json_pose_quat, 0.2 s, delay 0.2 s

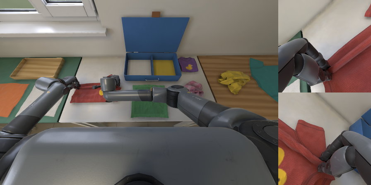R 482 182 18, 0 0 -100, 100 2 0, 0, tips 16 36 125, 24 53 126, 6 53 126, -13 48 121. L 474 463 19, 0 0 -100, -100 -1 0, 0, tips 16 -34 125, 24 -51 125, 6 -51 126, -13 -48 121. Base. Head 0 63. Camera 113 0 626, 46 0 -89, 0 -100 0
{"right": {"position": [0.482, 0.182, 0.018], "rotation": [0.002, 0.699, 0.715, 0.000], "gripper": 0.000, "thumb": [0.016, 0.036, 0.125], "index": [0.024, 0.053, 0.126], "middle": [0.006, 0.053, 0.126], "ring": [-0.013, 0.048, 0.121]}, "left": {"position": [0.474, 0.463, 0.019], "rotation": [0.002, -0.712, 0.702, 0.001], "gripper": 0.000, "thumb": [0.016, -0.034, 0.125], "index": [0.024, -0.051, 0.125], "middle": [0.006, -0.051, 0.126], "ring": [-0.013, -0.048, 0.121]}, "base": [0.000, 0.000, 0.000], "head": [-0.002, 1.099]}

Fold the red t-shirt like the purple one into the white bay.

{"right": {"rotation": [0.002, 0.700, 0.714, -0.002], "thumb": [0.021, 0.072, 0.108], "index": [0.022, 0.031, 0.116], "middle": [0.006, 0.042, 0.120]}, "left": {"position": [0.474, 0.464, 0.019], "rotation": [0.001, -0.712, 0.702, 0.002], "thumb": [0.021, -0.069, 0.109], "index": [0.022, -0.030, 0.115], "middle": [0.006, -0.039, 0.120]}}
